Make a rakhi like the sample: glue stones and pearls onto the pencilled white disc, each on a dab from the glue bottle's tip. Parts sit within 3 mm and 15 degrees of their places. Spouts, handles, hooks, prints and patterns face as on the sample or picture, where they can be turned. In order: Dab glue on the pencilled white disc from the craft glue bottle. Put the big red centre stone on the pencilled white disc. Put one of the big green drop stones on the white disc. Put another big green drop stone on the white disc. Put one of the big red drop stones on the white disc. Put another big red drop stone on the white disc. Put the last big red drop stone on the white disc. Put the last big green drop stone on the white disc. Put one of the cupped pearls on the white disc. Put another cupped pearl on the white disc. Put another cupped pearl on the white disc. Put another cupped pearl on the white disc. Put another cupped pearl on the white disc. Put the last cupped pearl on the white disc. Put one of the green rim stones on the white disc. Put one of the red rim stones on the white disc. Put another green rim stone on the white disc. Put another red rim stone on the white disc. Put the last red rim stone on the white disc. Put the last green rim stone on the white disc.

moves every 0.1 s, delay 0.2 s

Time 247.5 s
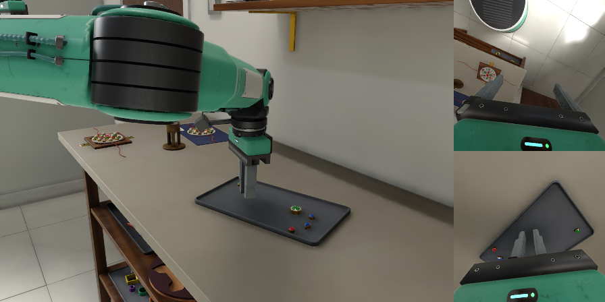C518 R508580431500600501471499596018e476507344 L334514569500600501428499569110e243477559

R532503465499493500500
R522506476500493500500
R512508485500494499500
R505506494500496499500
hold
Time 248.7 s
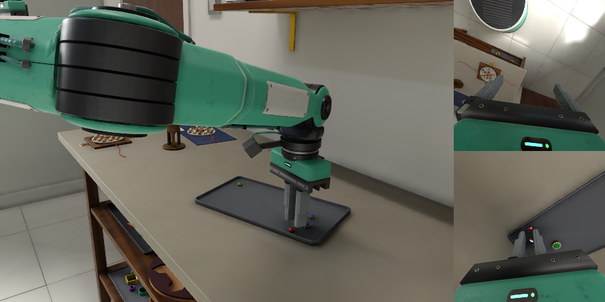C518 R529583408500600500454500589018e472507338 L334514569500600501428499569110e244477559

hold
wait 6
R500503500
R500508500
R500510500
R500508499
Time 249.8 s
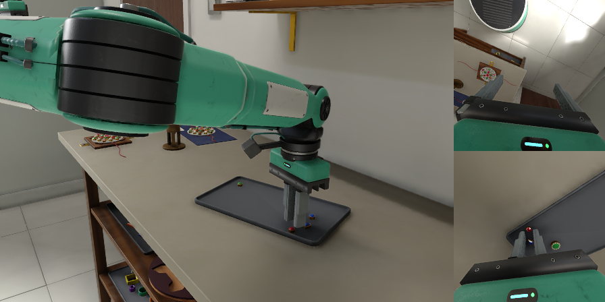C518 R529584409500600500454500589018e472507338 L334514569500600501428499569110e244477559

R499504499
R499501500500500500492
R499499500500499500500
R499499500500498500500
hold
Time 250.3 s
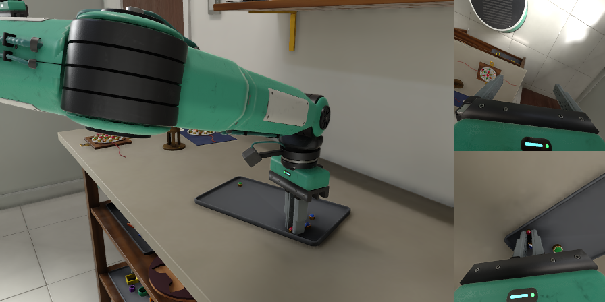C518 R529587409500600500454500589012e472508339 L334514569500600501428499569110e244477559

hold
R500491500
R498483502
R488479513
R477480527
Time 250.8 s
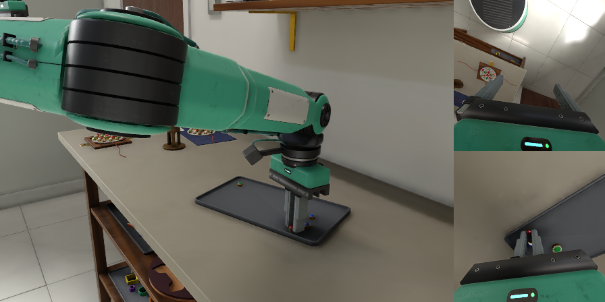C518 R529585409500600500453500588012e472508339 L335514569500600501428499569110e244477559

R469487538
R465494544
R463498545500499500500e513497524 Le501499500
R462499546e514495528
R463499545
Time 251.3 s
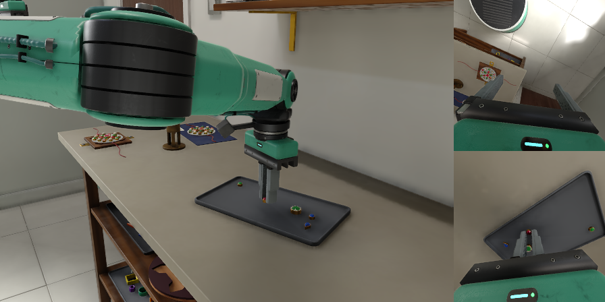C518 R516579426500600500453500588012e475507343 L334514569500600501428499569110e244477559

R463499545
R463499545500499500500
R463499545
R463499545
R463499545e510498545
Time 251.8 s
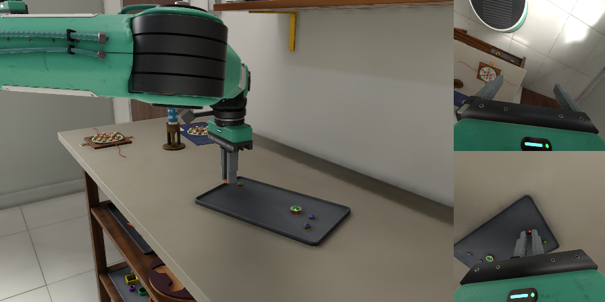C518 R500579448500600500452500588012e483506359 L334514569500600501428499569110e244477559

R463499545501499500500e510498547
R463498545e507498550 Le501502502
R463499545e505501551
R464499545500499501500e502500554
R464499545
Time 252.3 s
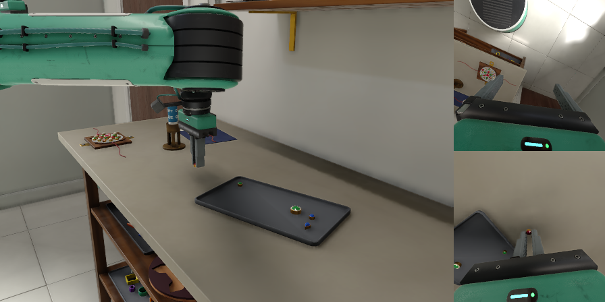C518 R481579472501600500451500587012e488505382 L334514569500600501428499569110e243477559

R464499545
R463499544
R464499544501499500500
R464499545
R464499545e484500555
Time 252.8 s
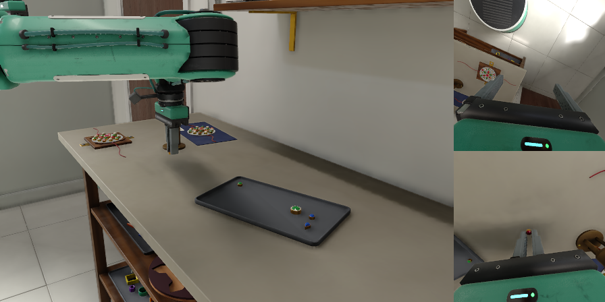C518 R461579499500600500450500586012e488506409 L334514569500600501428499569110e244478559

R463499545
R464499545501499499500
R464499544
R464499544
R464499544
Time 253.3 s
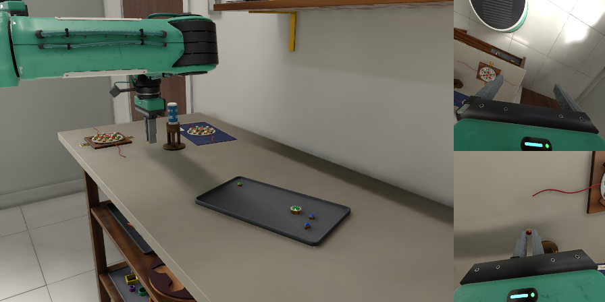C518 R443579524500600500449500586012e480507437 L334514569500600501428499569110e243478559

R464498545500499500500
R464498545
R464499544501499500500
R466500542
R470500537501499500500
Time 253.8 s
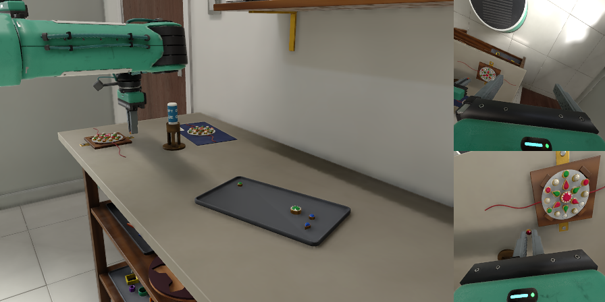C518 R425579548500600499448501585012e464509462 L334514569500600501428499569110e244478559

R478503527
R487505516
R496507506
R499506501
R501504499
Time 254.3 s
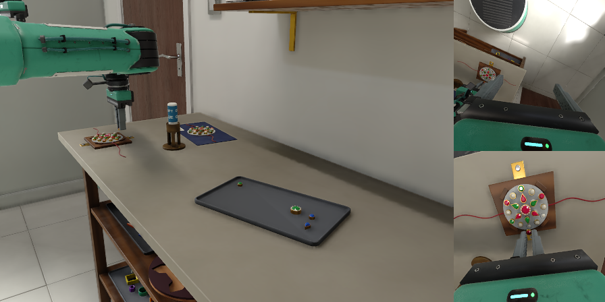C518 R413581563500600499447501585012e446512477 L334514569500600501428499569110e244478559

hold
hold
R500499498
hold
hold
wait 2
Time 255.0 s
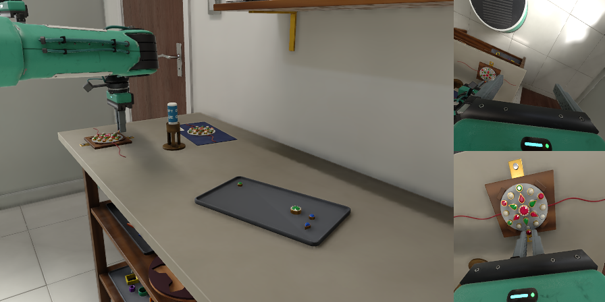C518 R413582563500600500447500585012e446513477 L334514569500600501428499569110e244478559

hold
R500501498
R499503497
R499505497
R500505497
R500505498
R500504499
R500502499
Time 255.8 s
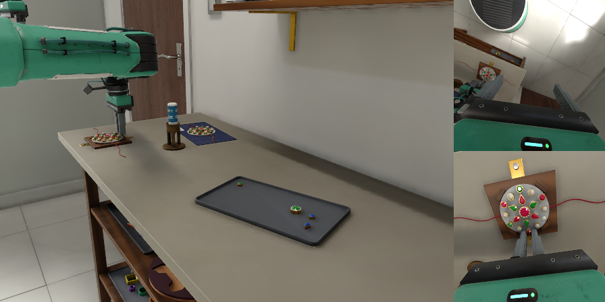C518 R413585563500600500447500585012e446514477 L334514569500600501428499569110e244478559

R500500499500500500503
hold
R500500498
hold
hold
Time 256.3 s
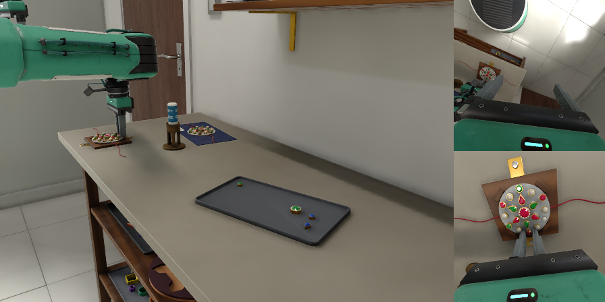C518 R413586563500600500447500585015e445515477 L334514569500600501428499569110e244478559

hold
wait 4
R501499497
hold
hold
hold
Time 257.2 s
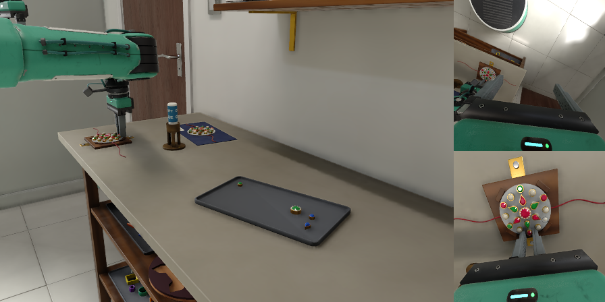C518 R413586562500600500447500585015e446515477 L334514569500600501428499569110e244478559

R500492499
R502485496
R512482484
R523485470
R532490459
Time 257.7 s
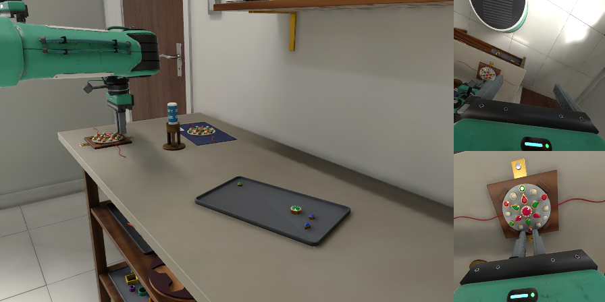C518 R414582561500600500447500585015e447513476 L334514569500600501428499569110e244478559

R534495455500500500503
R535499454
R535500454e536495458
R536500455e532493459
R536499455e529496457
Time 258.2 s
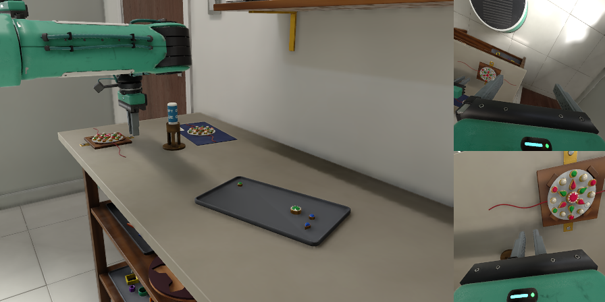C518 R430579540501600501447500585018e466509459 L334514569500600501428499569110e244478559

R536499456e527497455
R537500455
R538500456
R539499458
R540499459
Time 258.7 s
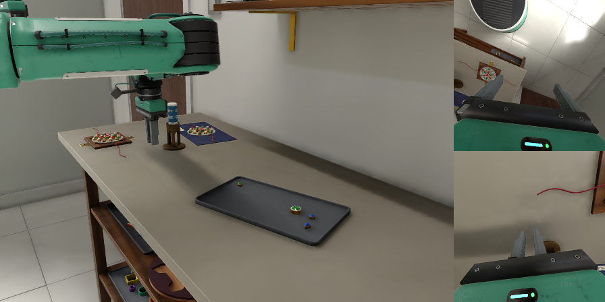C518 R446579520501600501447500585018e481507435 L334514569500600501428499569110e244478559

R540499460
R541500460
R541500460500500501500e508499455
R542500461e504498456
R543499463e503499458
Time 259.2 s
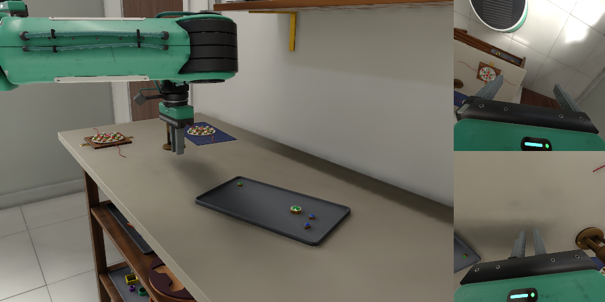C518 R466579498501600500447500585018e488507410 L334514569500600501428499569110e244478559

R543499463e501500460
R543499464e499499464
R544499464e498499467
R543500464e497500468
R540502467
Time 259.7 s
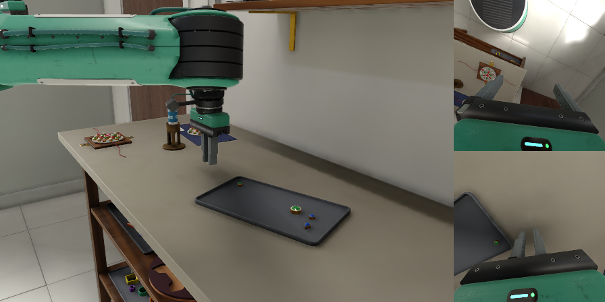C518 R490579477500600501447499585018e489506387 L334514569500600501428499569110e243478559

R534504472
R523507480
R513508488
R505506495
hold
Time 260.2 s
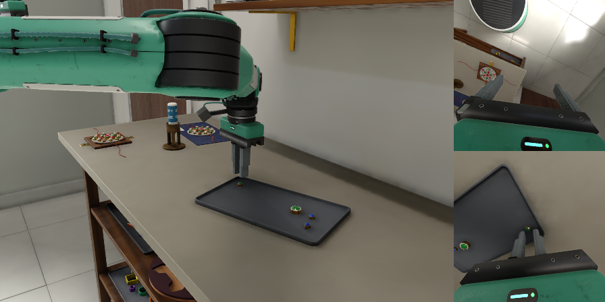C518 R507581463500600501447499585018e487507374 L334514569500600501428499569110e244478559

hold
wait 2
R499499500
R499499501
hold
R499499500
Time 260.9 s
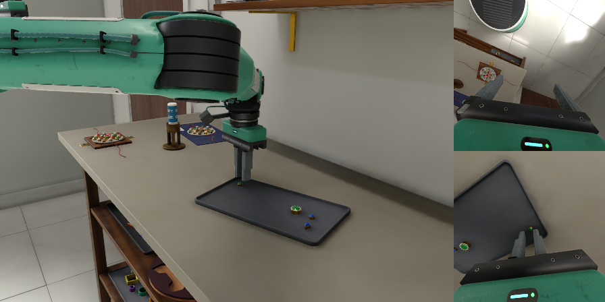C518 R508583462500600500447500585018e487507373 L334514569500600501428499569110e244478559

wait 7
R500504500
R500509501
R499510500
R499507500
R500503499
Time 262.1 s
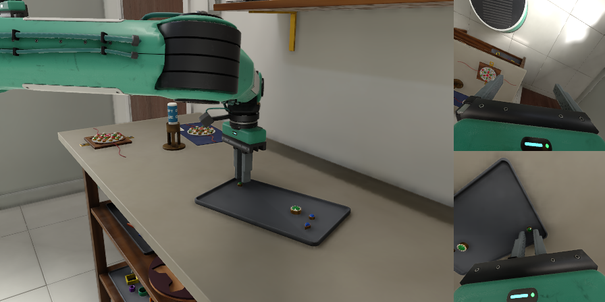C518 R508584462500600500447500585018e487508374 L334514569500600501428499569110e244478559

R500501499500500500492
R499500499500499500500
R499500500500498500500
hold
hold
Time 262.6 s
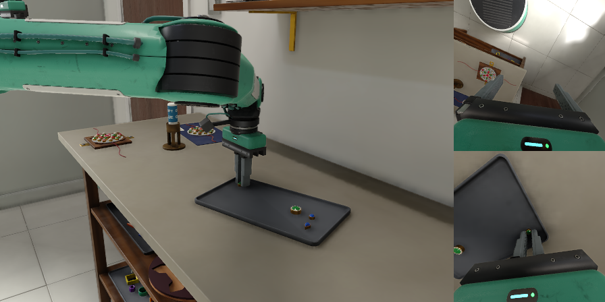C518 R508587462500600500447500585012e487509375 L334514569500600501428499569110e244478559

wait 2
R499492499
R497485501
R487479509500498500500
R475479519500496500500e503492515
R464486528500493500500e502494524
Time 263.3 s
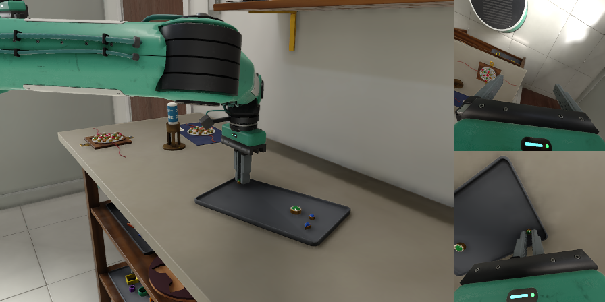C518 R508585463500600500445500584012e487508374 L334514569500600501428499569110e244478559

R458494532500490499500e504497530
R455499534500489500500e503500534
R455499534500489500500e502500537
R455499533500490500500e501501539
R455499534500489500500e499501541
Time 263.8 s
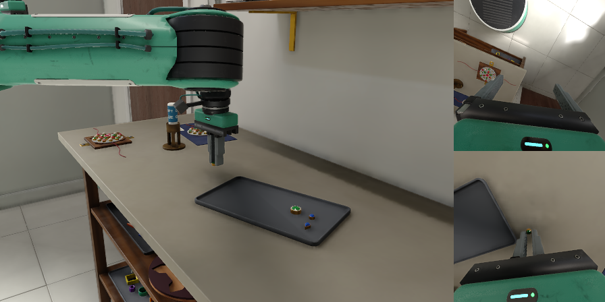C518 R492579475501600500436500577012e489506386 L334514569500600501428499569110e244478559

R455499535501489501500e496500545
R456499535501489501500
R457498536500490500500
R458499536500490500500
R458499537500489500500
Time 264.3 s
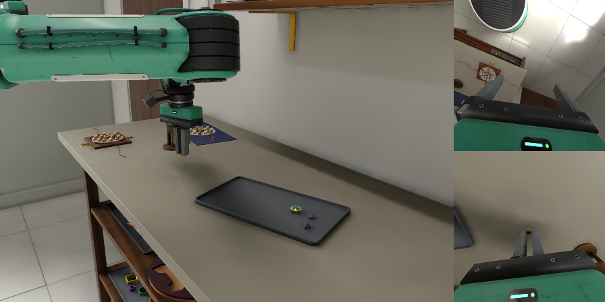C518 R468579496500600500421500561012e488506407 L334514569500600501428499569110e243478559

R459499538501489500500
R459499538501489500500e482500549
R460500539501489500500
R461499539500489500500
R462499540500489500500
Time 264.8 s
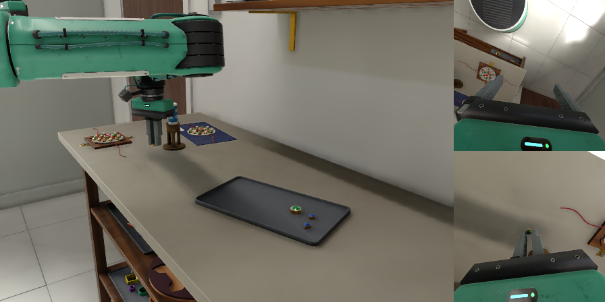C518 R446579517500600500411500545012e482507432 L334514569500600501428499569110e243478559

R462499540501490500500
R463499541501490500500
R463498541501489500500
R463498542501489500500
R463499542501489500500
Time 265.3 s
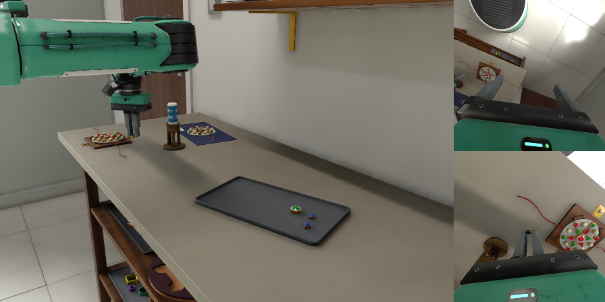C518 R427579539500600500404500527012e468508457 L334514569500600501428499569110e244478559

R464499541501489500500
R467499538501490500500
R470500534501490500500
R478503525501490500500
R487505515501491500500
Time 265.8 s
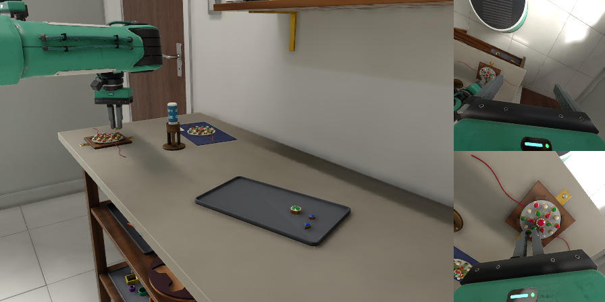C518 R410579559500600500400500510012e446511477 L334514569500600501428499569110e244478559

R496507506
R500507500
hold
hold
hold
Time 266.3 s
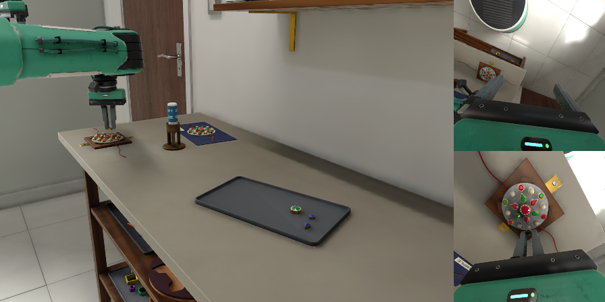C518 R402582569500600500400500497012e436514483 L334514569500600501428499569110e244478559

R500499499
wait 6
R500501498
R501503497500501500500
R501505497
R501504498
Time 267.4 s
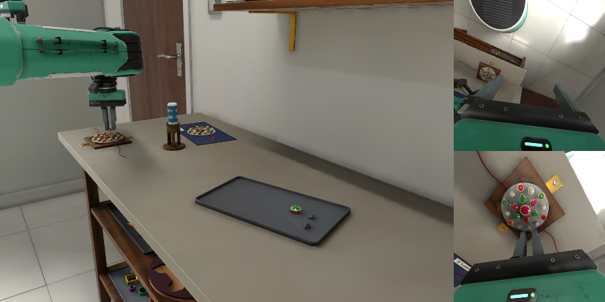C518 R402582569500600501400500497012e436514483 L334514569500600501428499569110e244478559

R500504499
R500504499
hold
R500501498500500500503
hold
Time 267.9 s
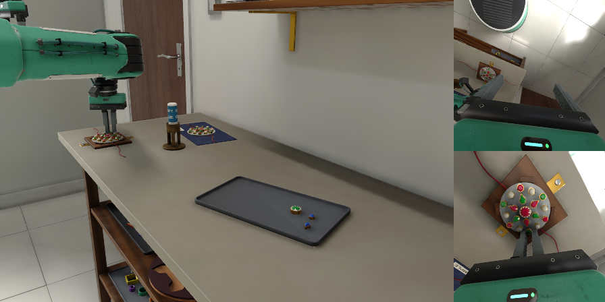C518 R403585569500600500400500498012e436515483 L334514569500600501428499569110e244478559

hold
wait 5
R500499498
R500499497
hold
hold
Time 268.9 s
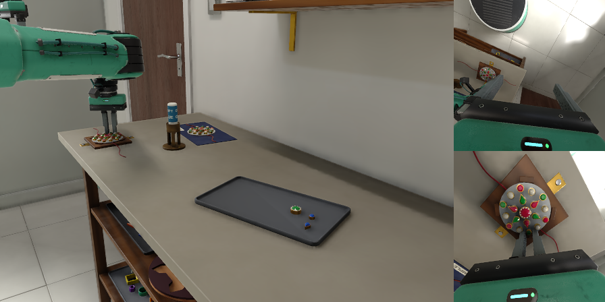C518 R402586568500600500400500498015e436516482 L334514569500600501428499569110e244478559

hold
R500494499
R500487498
R500475496
R501465492
R501458487
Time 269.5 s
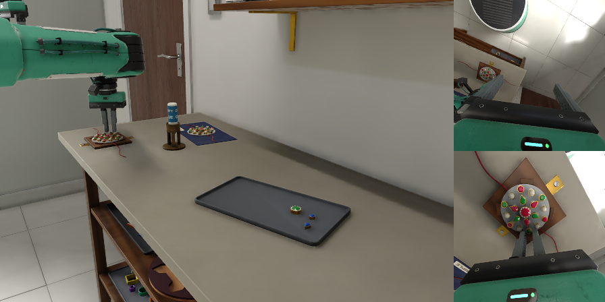C518 R402584568500600500400500498015e437514482 L334514569500600501428499569110e244478559

R501456482500500500540
R501458481500500500540
R501463483500500500540
R501473487499500500540
R500483491499500500540
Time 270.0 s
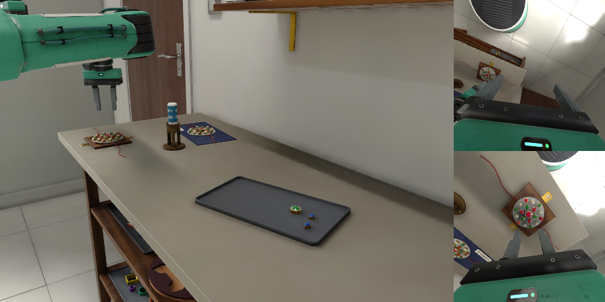C518 R403562561500600501400500498050e444503478 L334514569500600501428499569110e244478559

R500492495500500500533
hold
hold
R500499499
hold
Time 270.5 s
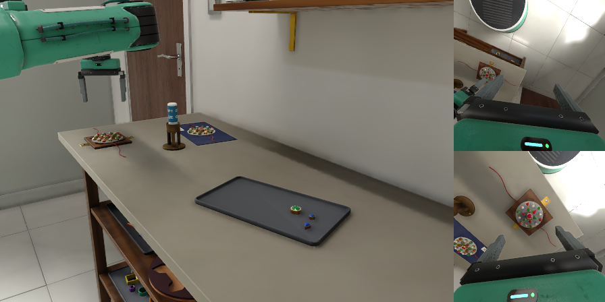C518 R403556558500600501400500498110e447498476 L334514569500600501428499569110e244478559

hold
hold
hold
hold
hold
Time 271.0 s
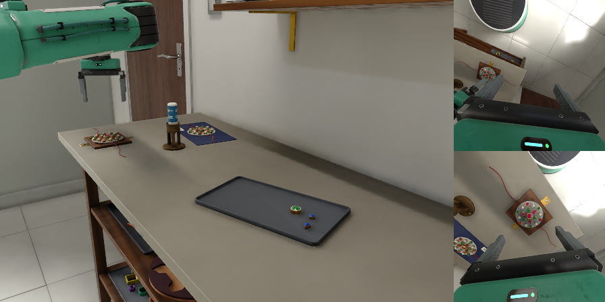C518 R403556558500600500400500497110e447498476 L334514569500600501428499569110e244478559

hold
hold
hold
hold
hold
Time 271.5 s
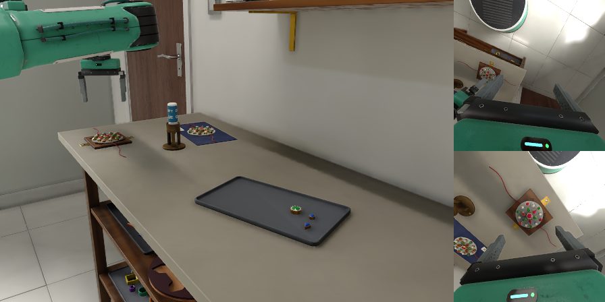C518 R403556558500600500400500497110e447498476 L334514569500600501428499569110e244478559

done
